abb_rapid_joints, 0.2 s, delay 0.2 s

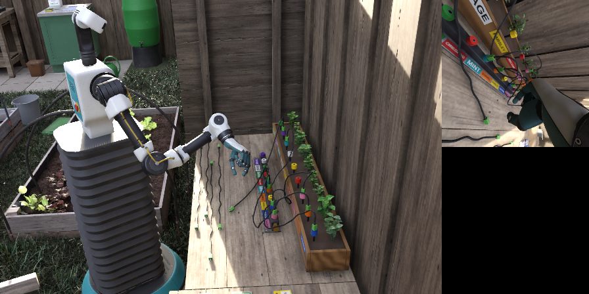R joints 10 32 99 -20 -99 26, 374 -541 136, -41 -43 -80, 69 -72 3, 11, tips 15 28 124, 15 65 125, 6 44 74, -10 40 66, -22 39 59. Torso joints 420. Base. Camera -424 -1849 1066, 43 77 -47, 86 -51 -6
MoveAbsJ [9.5,31.9,98.8,-19.9,-99.1,26.4], vmax, fine, tool0;
g_MoveTo 10.9;
Set_thumb [15.0,28.5,124.0];
Set_index [15.2,65.1,125.4];
Set_middle [6.4,43.7,74.3];
Set_ring [-10.2,40.2,65.8];
Set_little [-21.7,39.5,59.3];
Set_torso [419.5];
Set_base [0.0,0.0,0.0];

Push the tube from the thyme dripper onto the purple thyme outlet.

MoveAbsJ [2.6,39.6,94.7,-8.6,-101.7,46.2], vmax, fine, tool0;
Set_thumb [14.9,28.4,124.1];
Set_index [14.5,65.4,125.0];
Set_middle [6.4,43.8,74.5];
Set_ring [-10.2,40.6,66.1];
Set_little [-21.4,39.5,59.4];
Set_base [-0.1,0.0,0.0];
